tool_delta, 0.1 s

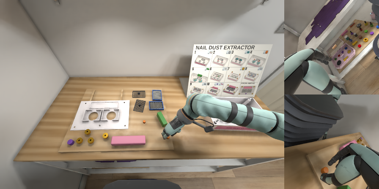R 120 482 176, 0 100 0, -92 0 -38, 13, tips 13 21 104, 13 57 106, 5 36 63. L -331 843 -103, 0 100 0, 0 0 -100, 81, tips 13 10 103, 18 -89 104, 3 -89 105. Base. Head 0 38. Camera 1312, 0 75 66, 100 0 0

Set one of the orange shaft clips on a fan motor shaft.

R500500507500500500499t500500500i499500500m500500500 L500500500 B500500500
